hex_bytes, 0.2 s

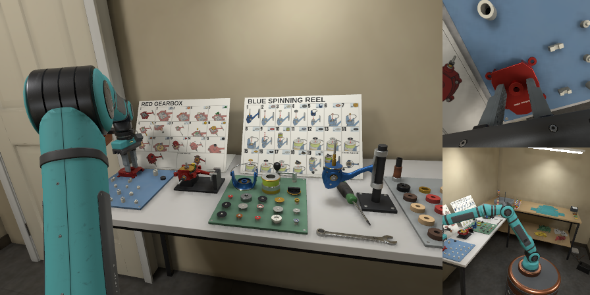R -390 399 983, 1 100 0, -37 0 -93, 32. Base. Camera 430, -2 33 94, 100 7 0

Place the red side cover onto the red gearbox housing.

7F9807805800800800C1B800800800
